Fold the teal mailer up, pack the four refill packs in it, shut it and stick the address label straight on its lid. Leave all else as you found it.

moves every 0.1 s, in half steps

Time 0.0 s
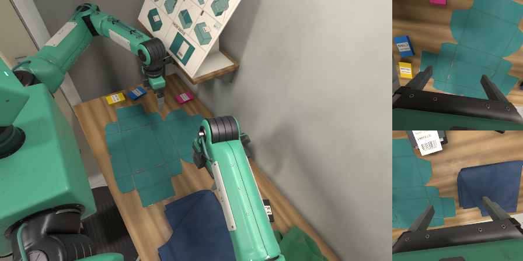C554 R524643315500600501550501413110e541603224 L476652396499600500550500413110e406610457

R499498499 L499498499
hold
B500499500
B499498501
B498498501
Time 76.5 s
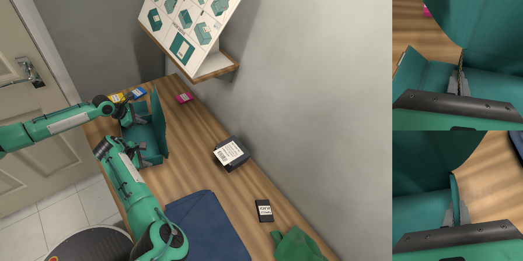C554 R476693343555582519532500405009e496623258 L465694397567571524534500406002e357646324

R499500498
hold
hold
hold
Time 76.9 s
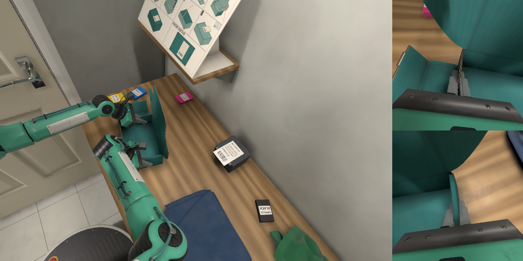C554 R476693343555582518532500405009e495623258 L465694397567571524534500406002e357646324

R499508498497500499508
R501516497495502498500
R502524495492504497500
R502530495490506498508
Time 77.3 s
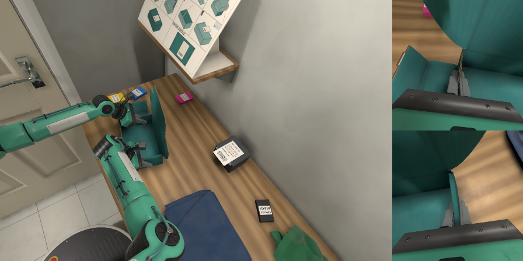C554 R476694343555582516531498405010e494624259 L465694397567571524534500406002e357645325

R504534494
R504536494496504495508
R506536495
R508538494
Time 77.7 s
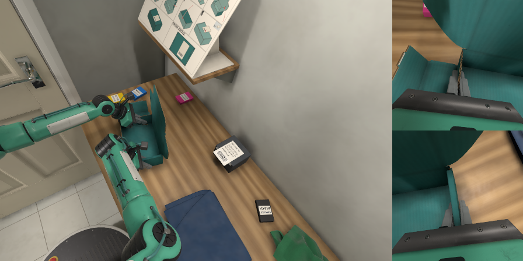C554 R476697343552585513530496405012e492624259 L465694397567571524534500406002e357645325

hold
hold
hold
R511534495501502484518
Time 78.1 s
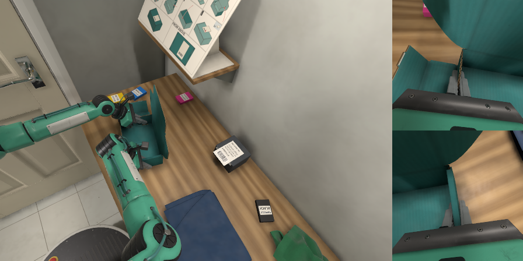C554 R475697343551585513530496405012e492624259 L465694397567571524534500406002e357645325

hold
hold
hold
Re479500512
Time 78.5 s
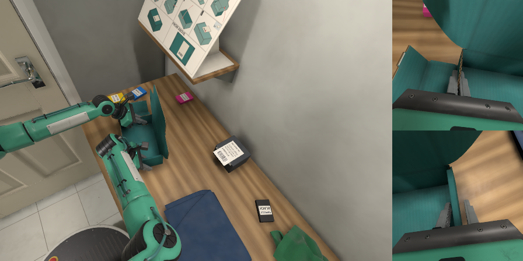C554 R475697343551585513530497405030e492624259 L465694397567571524534500406002e357645325

Re485492520
Re487486524
R511534495499504485500e483486524
R512542492491508482500e461496526
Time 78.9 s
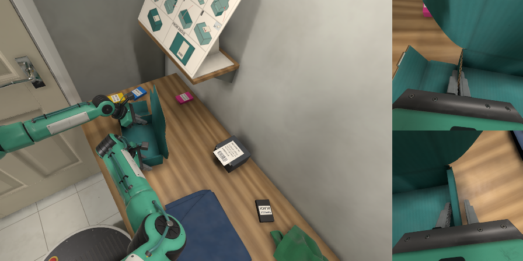C554 R475697343551585513530496405030e495620262 L465694397567571524534500406002e357645325

R514550489486512480500e440506527
R499502503500500500500 L501502502500500500500
R500502504
hold
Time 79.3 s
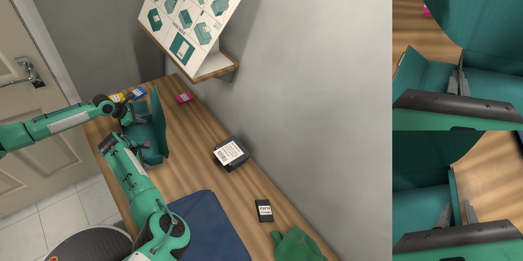C554 R475697344548587512531496405029e496620262 L465694397567571523533499406002e357646325

hold
hold
R502504495507500488496
R505504493514496482470 L498502496502500499528
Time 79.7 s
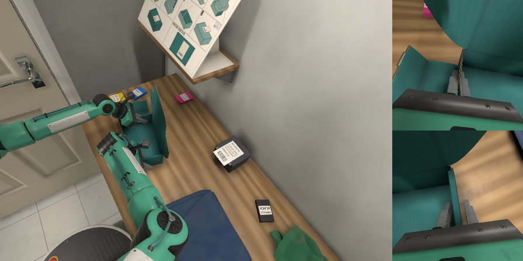C554 R476696344551585513530496405026e496619263 L465694397567571523533499406002e357645325

R503508492511496486500
L498502496502498499540
L499504498500498500527
R503514492 L499504498500500500500
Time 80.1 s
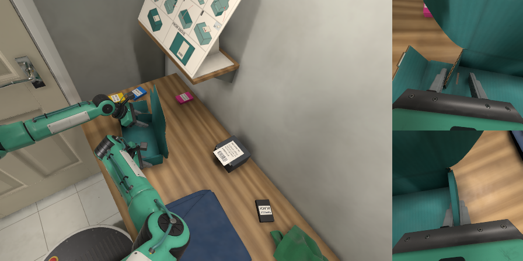C554 R476696344553583517531499405009e496620262 L465695397566571523534500406050e357645325

hold
L496496495500500500508
L475472490498500501500
L452442488495502503506
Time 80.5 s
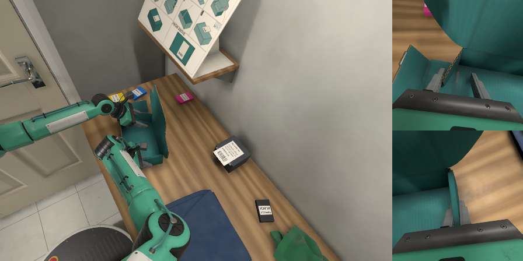C554 R476696344553583517531499405009e496620262 L463692397566572523533500406058e354645325

L450428502486506513500
L460430524477510527497
L471442545470512535500
L475456559467512534477
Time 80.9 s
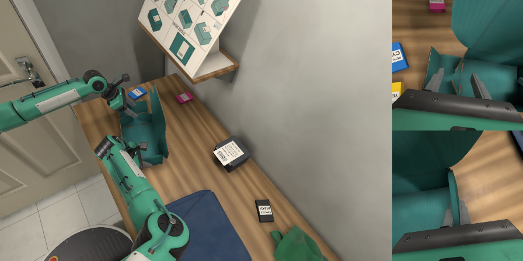C554 R476696344553583517531500405009e497620262 L454679401553584507528490404061e351638340

L480484572474510524500
L484510572483508515500
L489512545490504507500
hold
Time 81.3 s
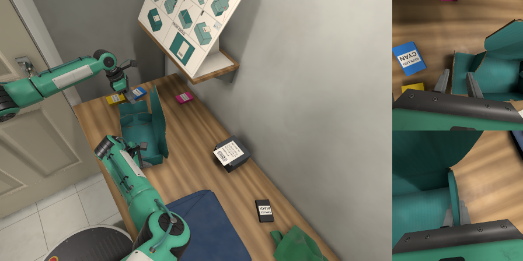C554 R476696344554583517531499405009e497620262 L450678415542590491523479405039e360630355

L499498498
hold
L502504499502500499500
L506532504506500490500
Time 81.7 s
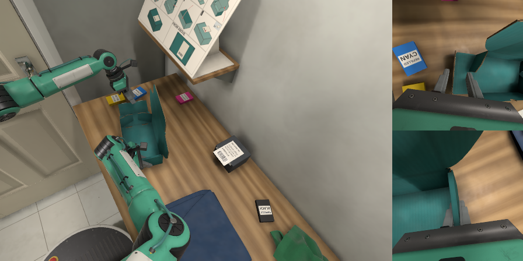C554 R476696344554583517531500405009e497620262 L450679415542590491523479405039e360630355

L512562505511500481500
L513574498515498477500e506534453
L513570489519494480531
L516544463518492491500
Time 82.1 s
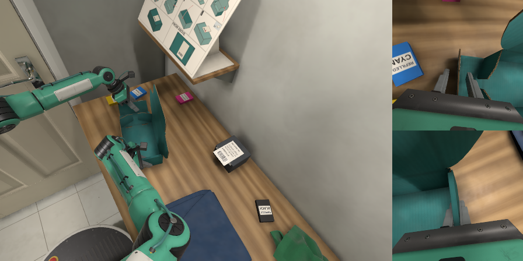C554 R476696344554583517531499405009e497620262 L453694415556583501523486404042e360637345

L520516446513492505500
L513512458503494521500
L504520480493498532500
L500518496493498526497
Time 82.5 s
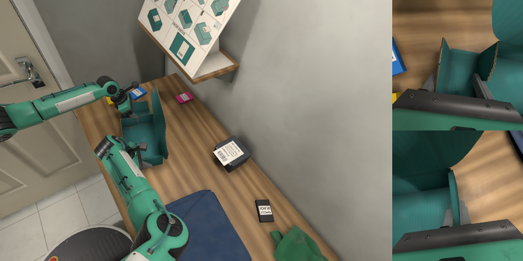C554 R476696343554583516530499404009e496620262 L455697407544589506527492404070e362639342

L500512500496498515500
L500506500499498507500
L500506500499498503503
hold
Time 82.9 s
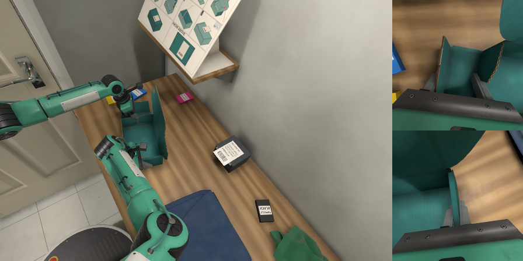C554 R476696343554583516529499404009e496620262 L455698407539592504528493404067e364638344

hold
hold
hold
L503506492
L504506485
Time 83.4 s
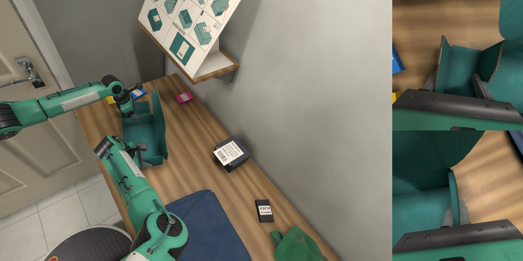C554 R476696343554583516529499404009e496620262 L455698407539592504528493404070e363638344

L504504485499498503497
L504500489499498503495
L504490494499498507493
L504478489502496513490
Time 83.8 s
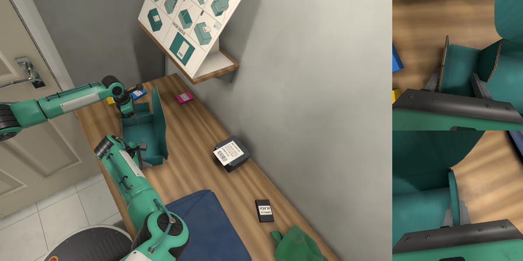C554 R476696343554583516529499404009e496620262 L455698406536593506529495404064e363638343

L506470486503496516494
L510468475498496519511
L512466465479500512500
L515458462457502503517
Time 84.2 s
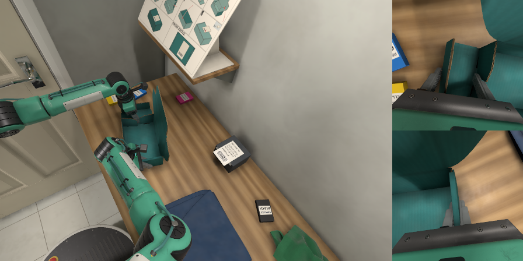C554 R476696342554582517530500405010e497620261 L456691403525597505529498404071e366637346

L514460451444506498500
L511458455445508496500
L510476462462506496496
L507498472481504498497
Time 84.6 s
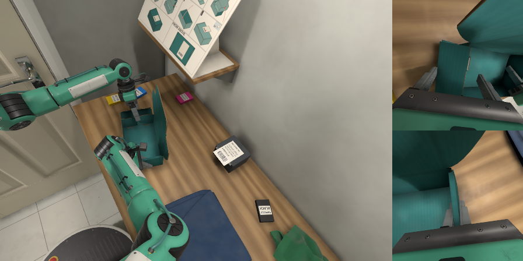C554 R476696343555582516530499404009e496620262 L457682397525593474525468409092e372634351

L506508479490502498500
hold
hold
hold
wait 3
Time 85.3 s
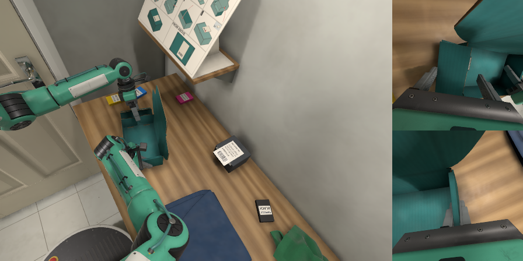C554 R476696343555582516530499404009e496620262 L457682397524593474525468409091e372634351

L514502473469508495507
L523490464447514492500
L523488464441514489500
L518494464442510486500
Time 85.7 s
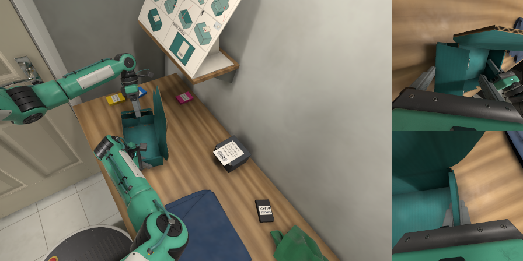C554 R476696342555582515529498404009e496620262 L459677395525581447517443420099e380631356

L510502462445508487500
L507506459449506487495e533486513
L506494475462504485500e517482521
L500490487476502487476e507482519
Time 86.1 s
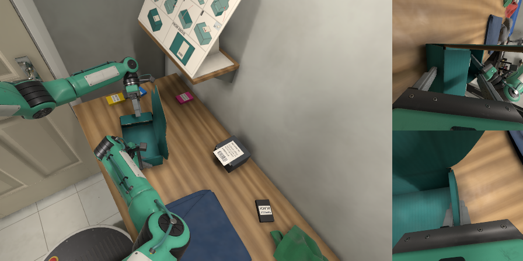C554 R476696343554582517531499405009e496620262 L461677390529560425508421440083e386628359

L499500494492500493500
L500512496505500496479
L502518499515498499500
L504518494521498503500
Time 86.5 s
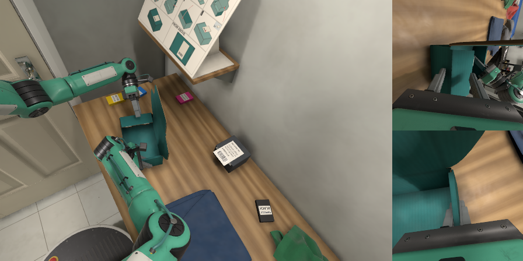C554 R476696343554582517531499405009e497620261 L460679391531564430508425434055e384628360

L504512494516500501500
hold
L502502495500500500500
hold
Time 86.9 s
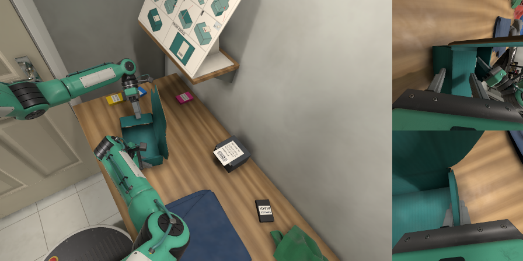C554 R476696343554582517531499405009e496620262 L461680391531568434509429430054e381629359

hold
L502510495523496502494
L502516495548492503490
L503516492557490499500
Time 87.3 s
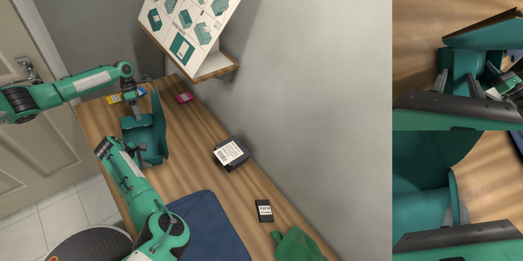C554 R476696343554582517531499405009e497620262 L461683391533582453513447416045e374631356

L505518491554490492497
L504524494544490485500
L506530495535492481493
L507532497530492479500
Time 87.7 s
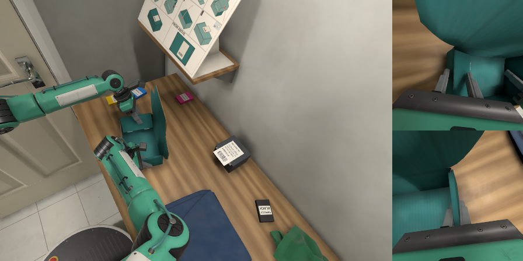C554 R476696343554582517531499405009e496620262 L461687392546588486517475405037e361636347

L506536495528492480490
L506540499534486488494
L507538497537482493490
L504522505530484497490
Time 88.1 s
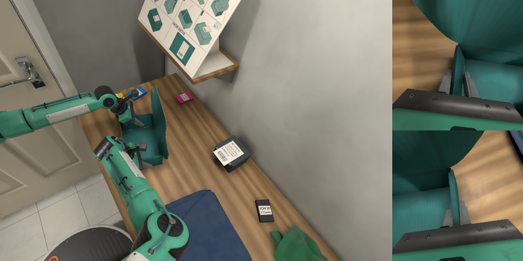C554 R476696343554582517531499405009e496620262 L462692393554582515528499404024e354641335

L502516504513492500490
L500512504500502500490
L500508504492506497490
L500504504497504499491
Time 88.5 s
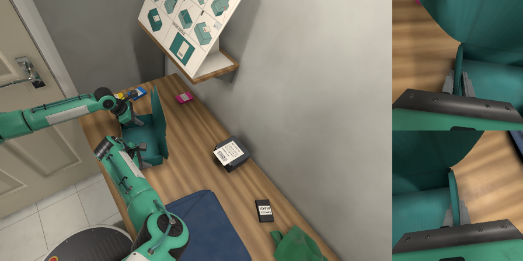C554 R476696343554582517531499405009e496620262 L462693394556582514528498404015e354641334

L501502502504498503492
L501502502505498502493
L502502499503500501493
L502502499503500501494
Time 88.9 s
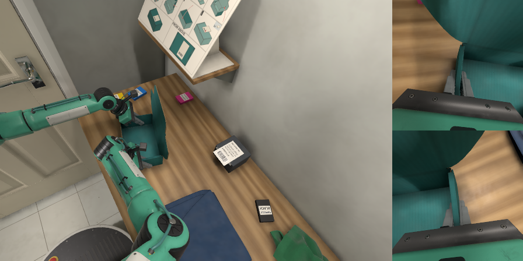C554 R476696343554582517531499405009e496620262 L462694395555582516529499404011e354641334

L502502499503500501494
L501500497503502501495
L503500496503502501495
hold
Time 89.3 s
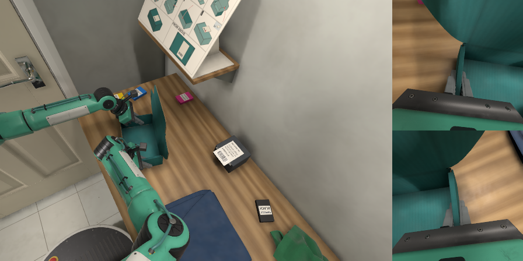C554 R476696343554582517531499405009e496620262 L462694395555582516529500404009e354641334

hold
hold
hold
L501508497505498502508
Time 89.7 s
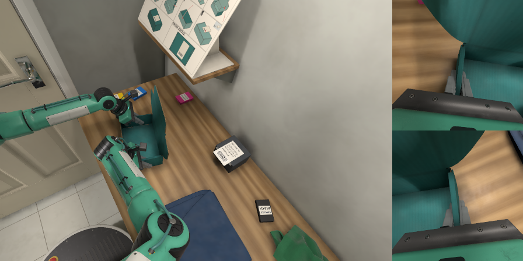C554 R476696343554582517531499405009e496620262 L462694395555582517529500404009e354641334

L501516497508496503500
L500526500511496504500
L500532500509496505508
L498536501507496505508
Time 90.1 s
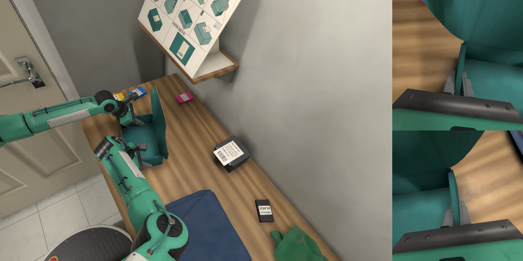C554 R476696343554582517531499405009e496620262 L461696396553582521531504405013e355642333

L498540501505496502508
L501540502504498498508
R502514499501498493500 L501540502
hold
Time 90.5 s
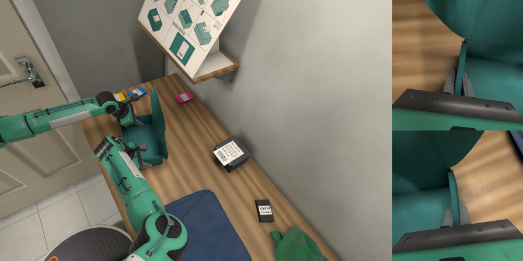C554 R476696343554582517531499405009e496620262 L461697396551583522532506405014e356642333

hold
hold
hold
L503536501504498494517
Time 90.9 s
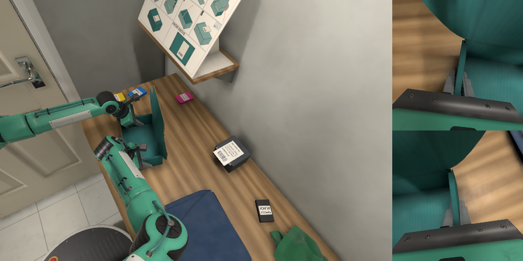C554 R476696343554582517531499405009e496620262 L461697396550584522532506405015e356642333

hold
hold
L504536500
L504538503507498492500
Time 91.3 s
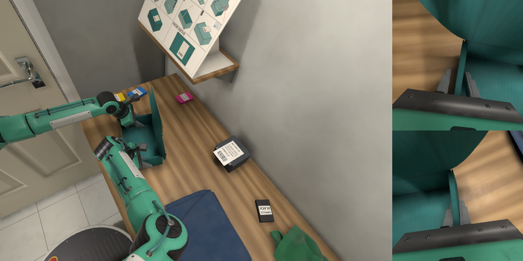C554 R476696343554582517531499405009e496620262 L461697396549584523532507406031e357642333

L503540505515492495500
L503542505515490495500
L504544503
L504536498505496493500
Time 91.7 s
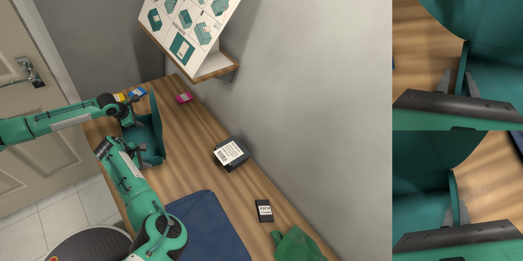C554 R476696343554582517531499405009e496620262 L461697397549583527534511407031e357643331

L505518496498502492500
L506502490491506491500
L506484490489508487500
L505476493492508488500
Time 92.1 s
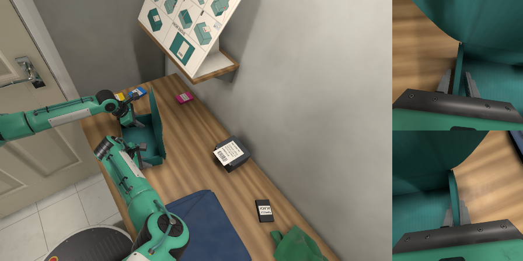C554 R476696343554582517531499405009e496620262 L462695395553583518529502404030e355642334

R503514496
L501494497
hold
L500498500
hold
